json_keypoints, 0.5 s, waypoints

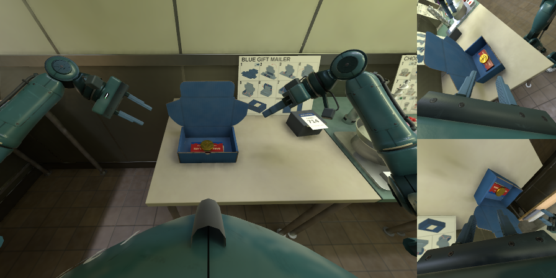R 524 -207 220, 23 58 -78, -69 66 29, 46. L 503 209 223, 3 -76 -65, -62 50 -61, 44. Base. Head 0 46. Camera 110 0 514, 70 0 -72, 0 -100 0
{"right": {"points": [496.0, -276.2, 314.0, 546.8, -228.8, 210.6, 500.8, -184.8, 229.6]}, "left": {"points": [499.6, 300.2, 301.3, 483.3, 225.3, 203.5, 523.0, 193.4, 242.4]}, "base": [0.0, 0.0, 0.000], "head": [-0.001, 0.798]}

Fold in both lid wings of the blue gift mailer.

{"right": {"points": [596.9, -254.8, 325.5, 637.1, -188.8, 227.8, 571.9, -176.8, 231.7]}, "left": {"points": [576.4, 300.6, 274.7, 539.8, 192.7, 225.3, 598.4, 181.2, 248.6]}, "base": [0.1, -0.1, 0.000]}
